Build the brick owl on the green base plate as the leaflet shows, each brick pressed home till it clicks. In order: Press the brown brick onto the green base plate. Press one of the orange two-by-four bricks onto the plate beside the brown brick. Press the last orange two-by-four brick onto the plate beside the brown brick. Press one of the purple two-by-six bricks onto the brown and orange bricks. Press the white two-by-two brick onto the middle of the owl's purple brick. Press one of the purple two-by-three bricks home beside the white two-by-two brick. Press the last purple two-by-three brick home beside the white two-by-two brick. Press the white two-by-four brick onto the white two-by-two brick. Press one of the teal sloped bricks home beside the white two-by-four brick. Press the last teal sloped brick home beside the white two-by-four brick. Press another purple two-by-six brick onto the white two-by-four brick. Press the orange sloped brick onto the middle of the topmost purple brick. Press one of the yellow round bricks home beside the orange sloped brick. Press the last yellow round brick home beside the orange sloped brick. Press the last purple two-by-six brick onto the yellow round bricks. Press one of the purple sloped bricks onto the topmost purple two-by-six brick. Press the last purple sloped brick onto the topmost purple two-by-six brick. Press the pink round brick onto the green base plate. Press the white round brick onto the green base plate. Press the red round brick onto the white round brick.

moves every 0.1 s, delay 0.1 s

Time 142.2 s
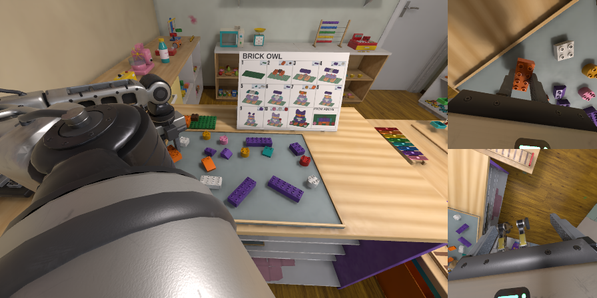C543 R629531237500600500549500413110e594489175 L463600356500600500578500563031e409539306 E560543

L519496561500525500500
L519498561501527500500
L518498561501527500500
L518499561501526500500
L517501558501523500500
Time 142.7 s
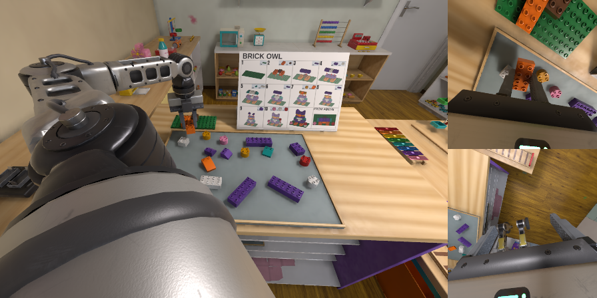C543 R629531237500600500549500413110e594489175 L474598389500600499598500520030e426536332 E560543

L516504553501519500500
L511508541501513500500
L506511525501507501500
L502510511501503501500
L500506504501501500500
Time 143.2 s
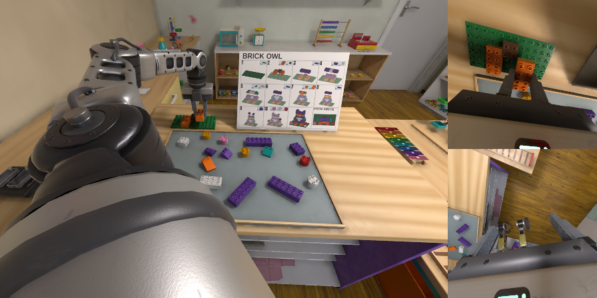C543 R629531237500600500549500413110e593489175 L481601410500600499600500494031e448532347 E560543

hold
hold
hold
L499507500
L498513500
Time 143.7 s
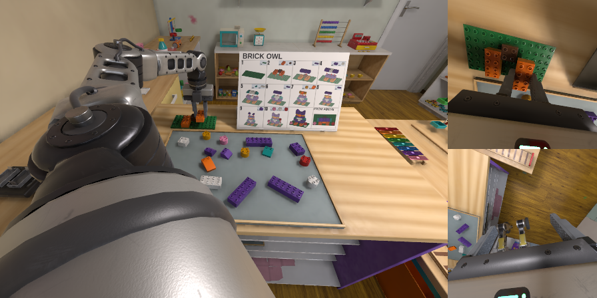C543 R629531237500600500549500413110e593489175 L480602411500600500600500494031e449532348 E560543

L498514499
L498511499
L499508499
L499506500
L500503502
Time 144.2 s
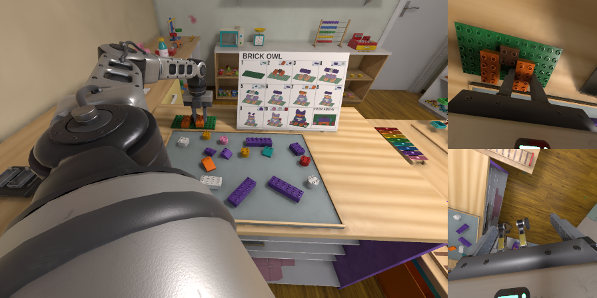C543 R629531237500600500549500413110e593489175 L480608411500600500600500494031e450533348 E560543

L501502503
L500502500
L499504497
L499511498
L499518499
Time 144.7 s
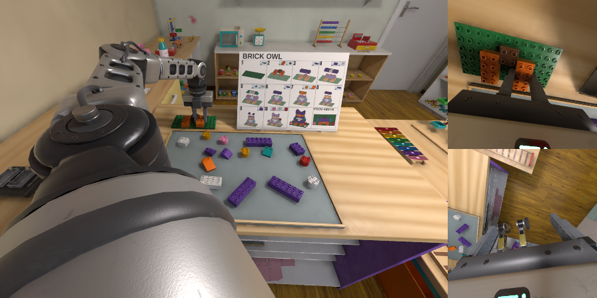C543 R629531237500600500549500413110e594489176 L480608411500600500600500493031e451533349 E560543

L499520499
L499519499
L499511499
L499506499
L499505499
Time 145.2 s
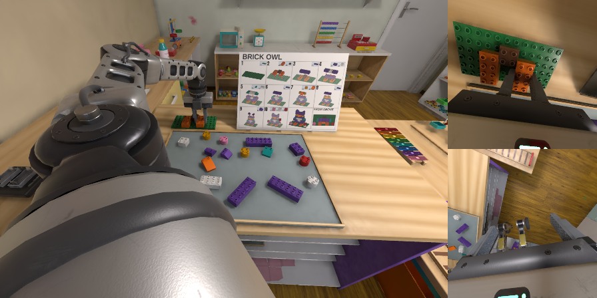C543 R629531237500600500549500413110e594489176 L480609411500600501600500494030e451533349 E560543

hold
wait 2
L500501500499500500500
L500497500500500500500
L500494500
L500493500
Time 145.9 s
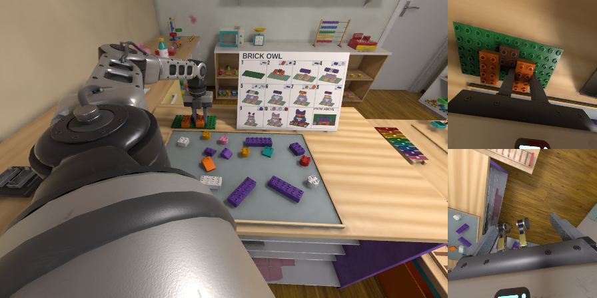C543 R629531237500600500549500413110e593489175 L480609411500600501600500494030e450533348 E560543

L500496500
hold
hold
L501499500499500500500
L501499501
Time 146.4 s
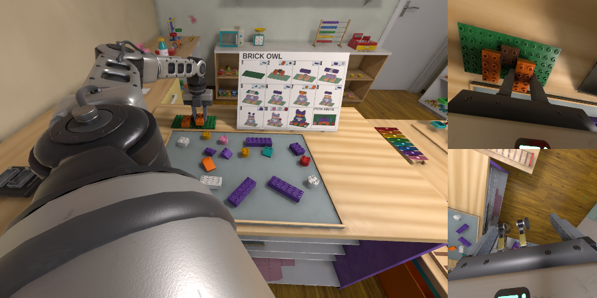C543 R629531237500600500549500413110e593489175 L480607411500600501600500494030e449532348 E560543

L501503501
L499508499
L498508499
L499506500
L500503502
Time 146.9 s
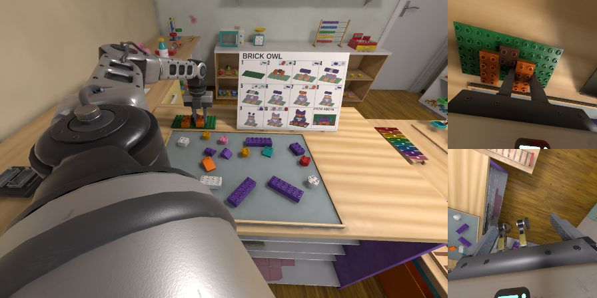C543 R629531237500600500549500413110e594489175 L480609411500600500600500494030e451533348 E560543

L501503503
L500502501
L499503497
L499510497
L500518499
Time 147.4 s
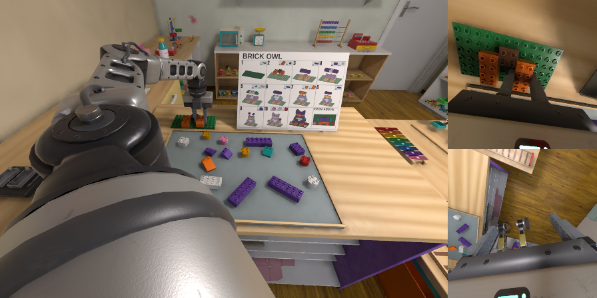C543 R629531237500600500549500413110e593489175 L480609411500600501600500494030e451533349 E560543

L500518499
L500515499
L500510499
L499504499
L500503499
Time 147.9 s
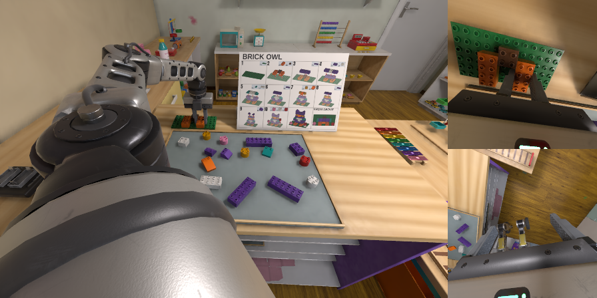C543 R629531237500600500549500413110e594489176 L480610412500600501600500494031e452533349 E560543

hold
hold
hold
L500503499499500500513
hold
hold
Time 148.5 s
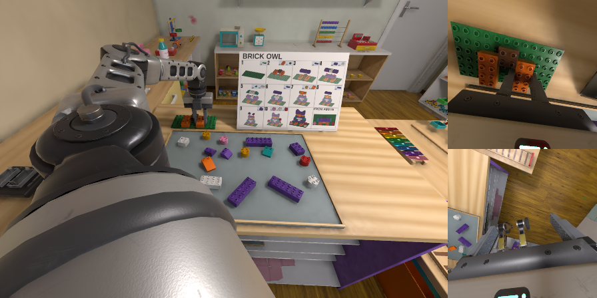C543 R629531237500600500549500413110e593489175 L480610411500600501600500494044e451533348 E560543

hold
L500500500
L500493500
L504483498500502500500
L519478488500511500500
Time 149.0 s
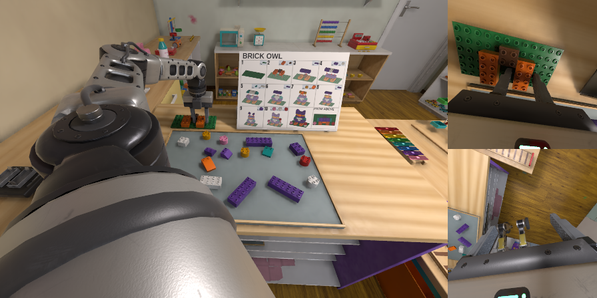C543 R629531237500600500549500413110e593489175 L480608411500600500600500494044e451533348 E560543

L536480479500521500500
L544487475500529500500
L544493474500534500500
L542496474500536500500
L541497475499537500500
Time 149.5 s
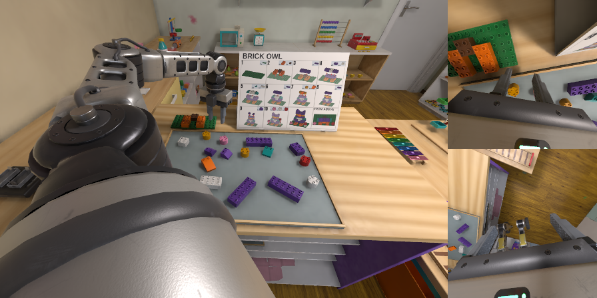C543 R629531237500600500549500413110e594489175 L500600399500600501585500447044e449532348 E560543

L541498476499538500500
L541498476500538500500
L542497475500537500500
Re500500500 L543498474500535500500e525495507
L542502475500531500500
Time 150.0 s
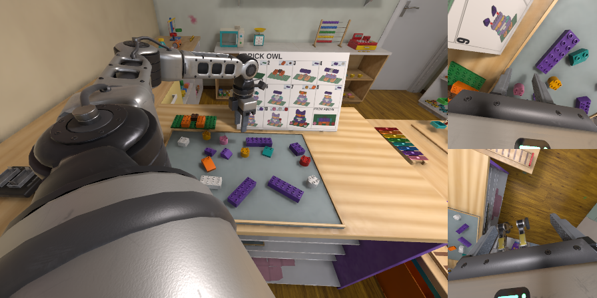C543 R629531237500600500549500413110e594489175 L523599385500600500530500404044e459532351 E560543

L538504478500525500500
L527509484499516500500
L515511491499507499500
L506507496500502499500
hold
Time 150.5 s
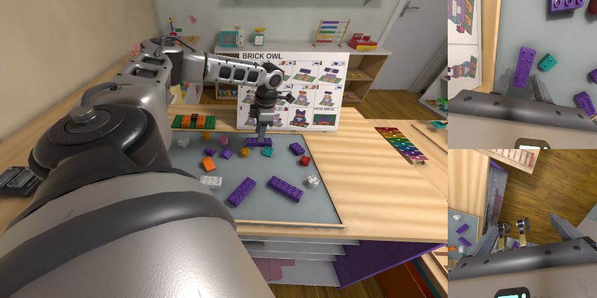C543 R629531237500600500549500413110e593489175 L537602376500600500497500400044e471531353 E560543

L500500500500500500500
hold
L499502500
L499509500
L500515500
L501515501
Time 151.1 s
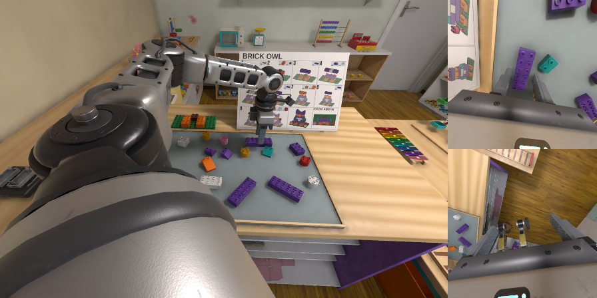C543 R629531237500600500549500413110e594489175 L537605376500600500496500400044e471532353 E560543

L500511501
L500505500
hold
hold
L500500500500500500460
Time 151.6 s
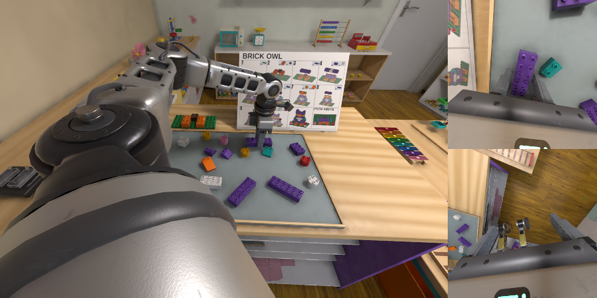C543 R629531237500600500549500413110e593489175 L537609376500600500497500400044e472533353 E560543

L500500500500500500460
L500500500500500500467
hold
L500495500
L500488500
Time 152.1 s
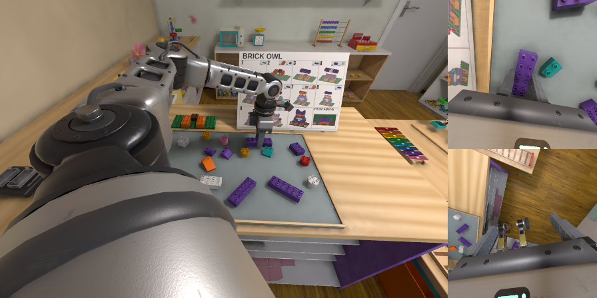C543 R629531237500600500549500413110e593489175 L537609376500600500496500400030e472533353 E560543

L492481505
L476477514
L461480523
L452488529
L448494531500501501500
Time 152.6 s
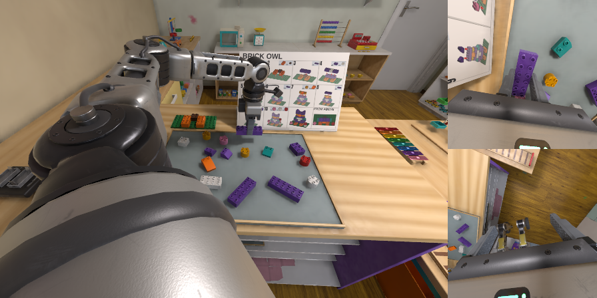C543 R629531237500600500549500413110e594489175 L525599383500600500496500400030e463531352 E560543

L446497532
L446497532500501500500
L446497532
L446497532
L446497532
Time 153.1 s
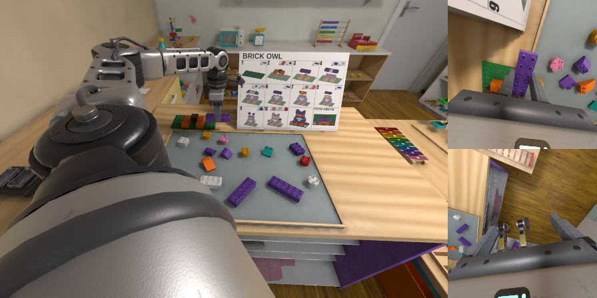C543 R629531237500600500549500413110e594489175 L496597401501600500495500400030e449532348 E560543

L450500530500501501500
L457504526
L469508519501501500500
L482510511
L492508506
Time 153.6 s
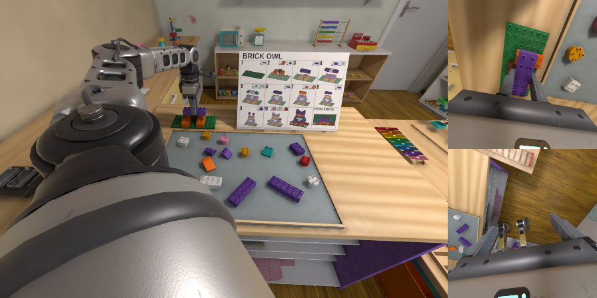C543 R629531237500600500549500413110e593489175 L473599415501600500494500400030e449532348 E560543

L498504502
hold
hold
hold
L499506500
L497511500
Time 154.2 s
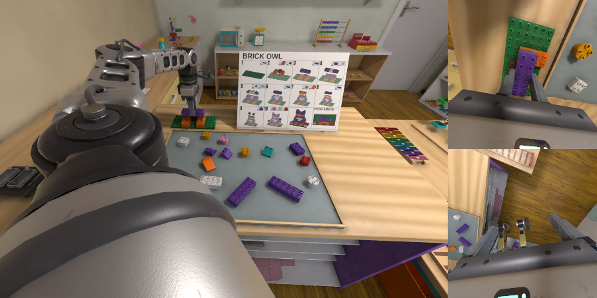C543 R629531237500600500549500413110e593489175 L472600415500600500494500400030e450533348 E560543

L500509500
L504505500
L502502501
L498502501
L499502500
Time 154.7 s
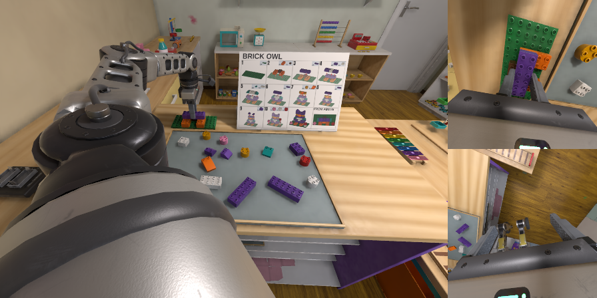C543 R629531237500600500549500413110e593489175 L472604416500600500494500400030e451533349 E560543

L500503498
L500512498
L500520499
L500521499
L499518499
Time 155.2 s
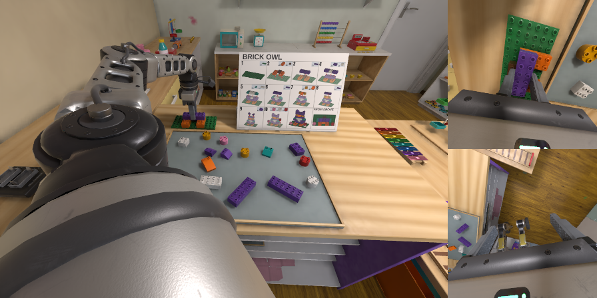C543 R629531237500600501549500413110e593489176 L472605417501600501494501400031e451534349 E560543

L500510499
L500503499
L500501499
L500501499499500501500
hold
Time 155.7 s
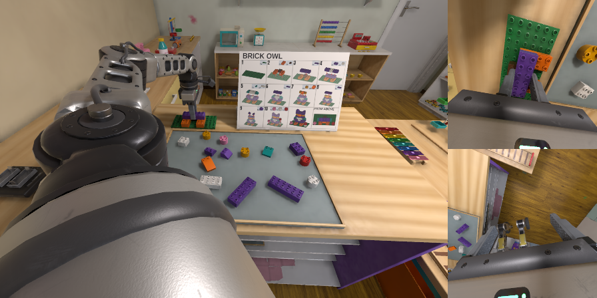C543 R629531237500600500549500413110e594489175 L472605416501600501494501400031e451533348 E560543

hold
L499501499499500501513
hold
hold
hold
L501499500
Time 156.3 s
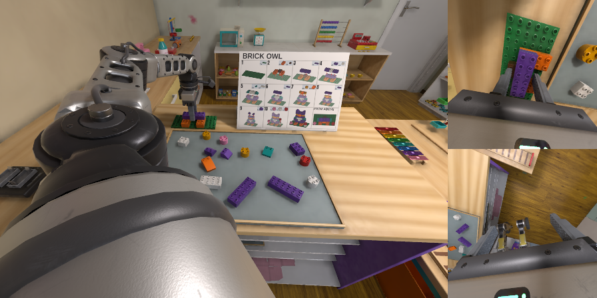C543 R629531237500600500549500413110e593489175 L472605415500600500494500400044e451533348 E560543

L501491500
L500484497500501500500
L496484481500504500500
L494486464500507500500
L492493451500510500500
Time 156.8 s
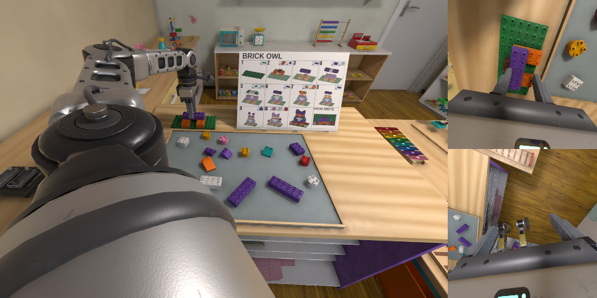C543 R629531237500600500549500413110e593489175 L471599410500600500490500401044e445532346 E560543

L492501443500514500500e453497467
L492507442499514500500e460499466
L493508448499511500500
L494508462499508500500
L496508476
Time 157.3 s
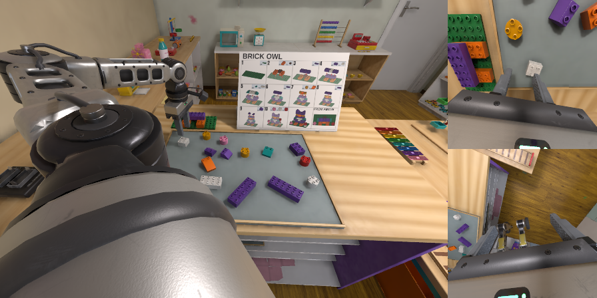C543 R629531237500600500549500413110e594489175 L467601382499600501469500405044e423530329 E560543

L498507488499502499500
hold
hold
L501508500500499500500
L501516499500498500500
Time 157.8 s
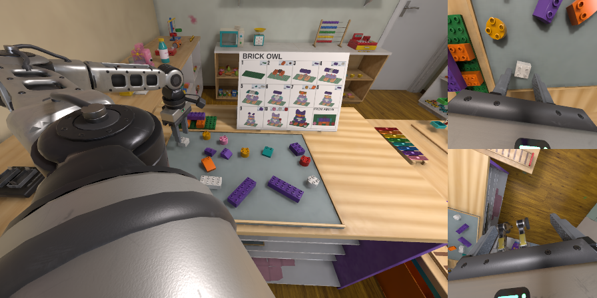C543 R629531237500600500549500413110e593489175 L466603377501600500466500406044e419529325 E560543

L500515499
L500510500
L500505500
hold
hold
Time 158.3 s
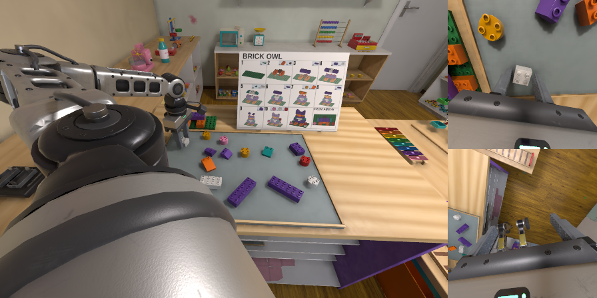C543 R629531237500600500549500413110e593489175 L466609377500600500468500405044e420529326 E560543

L500500500500500500460
L500500500500500500460
L500500500500500500469
hold
L500499500
L500491501
L500481503
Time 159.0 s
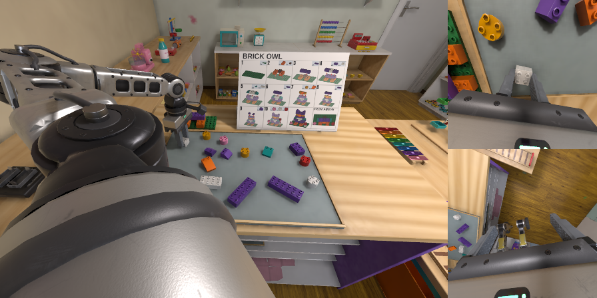C543 R629531237500600500549500413110e594489175 L466609377500600500468500405031e420529326 E560543

L503471517500497500500
L506468535500493501500
L508477552499489500500
L509488561500487500500
L509496559501488500500
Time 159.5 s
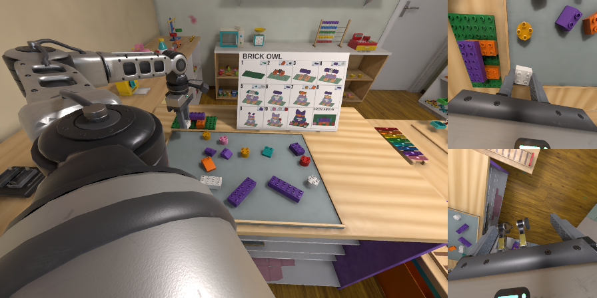C543 R629531237500600500549500413110e593489175 L468595391500600499477499403031e427529333 E560543

L508500551501489501500
L505502537501493501500
L503504523501496501500
L500504511
L500502503501500500500
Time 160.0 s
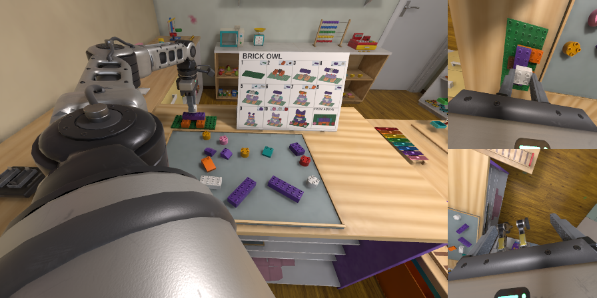C543 R629531237500600500549500413110e593489175 L472595414500600499494499400031e448532347 E560543

hold
hold
L498506500
L497511500
L500509500
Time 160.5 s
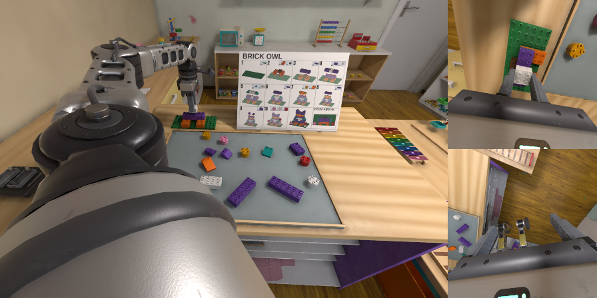C543 R629531237500600500549500413110e593489175 L472596415500600500494500400031e449532348 E560543

L504505500
L502502500
L498502501
L498501500
L501502498
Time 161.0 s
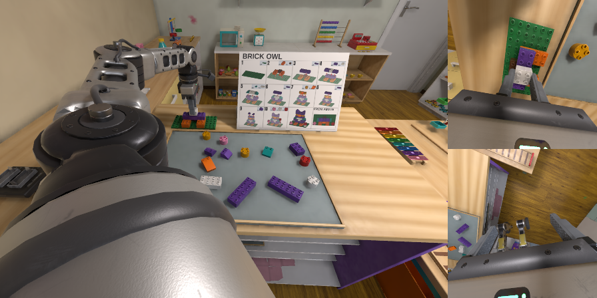C543 R629531237500600500549500413110e593489175 L472599415500600500494500400031e450533348 E560543

L501506498
L500511499
hold
hold
L500505500
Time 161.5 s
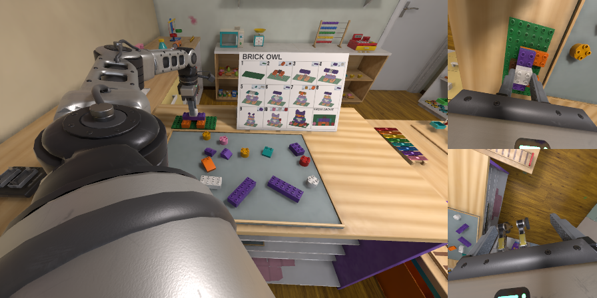C543 R629531237500600500549500413110e593489176 L472600416501600501494501400031e449533348 E560543

L500502500
L500501500
hold
hold
L500501500499500500513
hold
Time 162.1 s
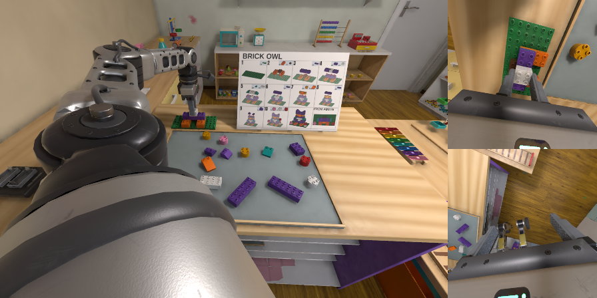C543 R629531237500600500549500413110e594489175 L472600415501600500494500400031e449533348 E560543

hold
hold
L500495500
L500486500
L510478495500502500500
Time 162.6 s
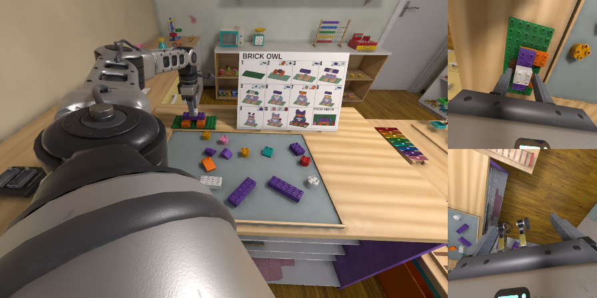C543 R629531237500600500549500413110e593489175 L472599415501600499494499400044e450533348 E560543

L527474487500506500500
L542480479500511500500
L552494474500515501500
L557504472500518500500
L559508472500521500500
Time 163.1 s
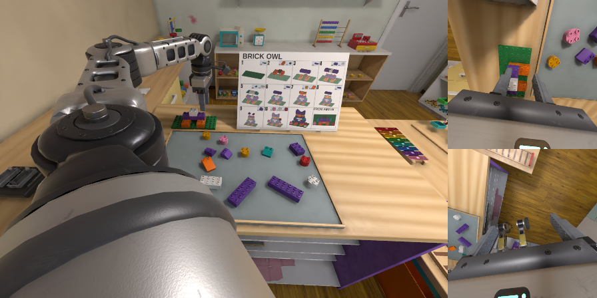C543 R629531237500600500549500413110e594489175 L489590407500600500479500402044e448531347 E560543

L558508472500523500500
Re500500500 L558508472499524500500e526499509
L557508472499524500500
L558507472500524499500
L557509472500524499500
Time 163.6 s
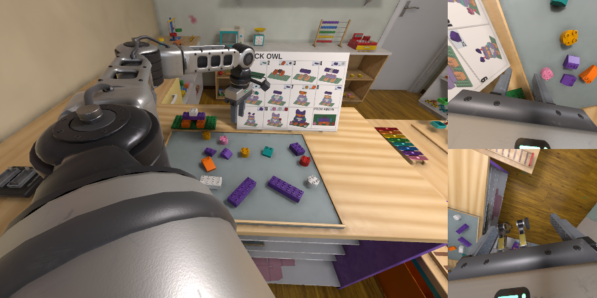C543 R629531237500600500549500413110e593489175 L521594391499600500439500420044e461532351 E560543

L558508472500523500500
L558508472500522500500
L558508471500521500500e547502499
L554509473500518500500e548500496
L550508476500514499500e544503493
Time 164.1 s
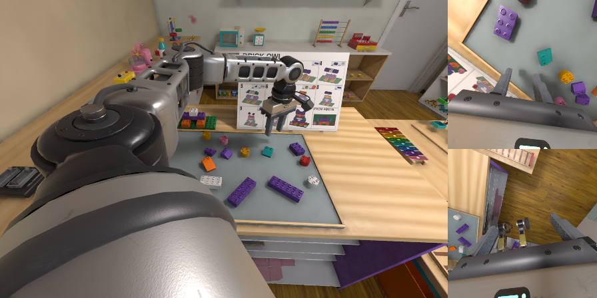C543 R629531237500600500549500413110e593489175 L552598375499600500412499453044e485534353 E560543

L538508481500509499500
L524509488500505500500
L513506495500503500500
L505503498
hold
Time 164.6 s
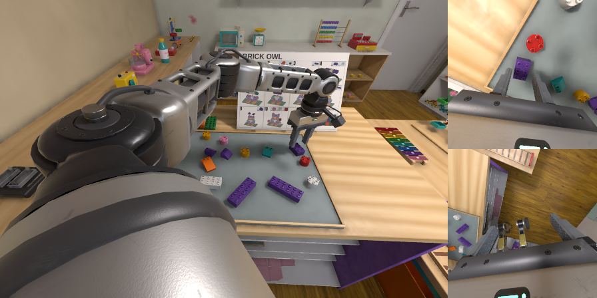C543 R629531237500600500549500413110e593489175 L570603366499600500405499469044e501536349 E560543

hold
hold
L500508500
L500515500
L500515500
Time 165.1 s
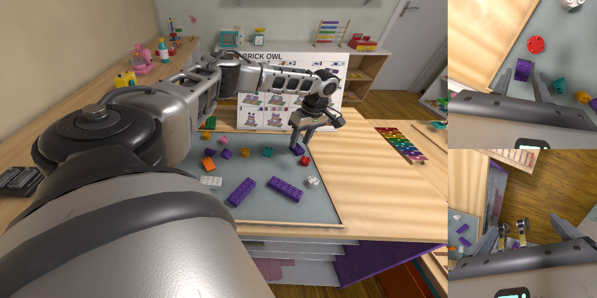C543 R629531237500600500549500413110e594489175 L570604366500600500405500469044e502537349 E560543

L500511500
hold
hold
L500500500
hold
L500500500500500500460
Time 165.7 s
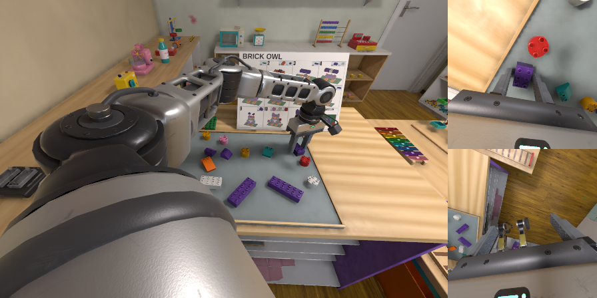C543 R629531237500600500549500413110e594489175 L570609366500600500405500469044e502539349 E560543

L500500500500500500460
L500500500500500500461
hold
L500499500
L500491500
L497482501
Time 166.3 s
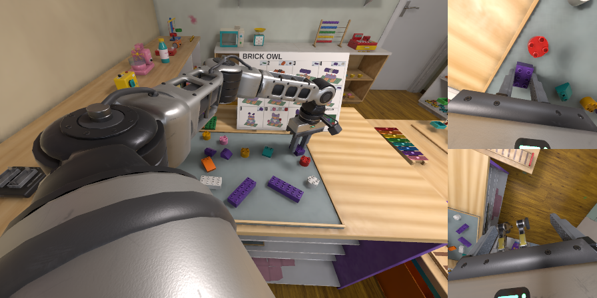C543 R629531237500600500549500413110e593489175 L570609366499600500405499469030e502539349 E560543

L485472507500497500500
L470467513500493500500
L456474520500489500500
L446486524499486500500e451491507
L442493526499484500500e449493503
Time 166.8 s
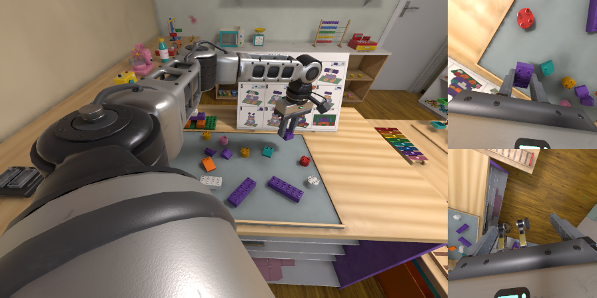C543 R629531237500600500549500413110e594489175 L556595373500600500410500457030e489534352 E560543

L441495526500482500500
L442496526500480501500
L442496526500478501500
L442496526500478500500
L442496525500478500500
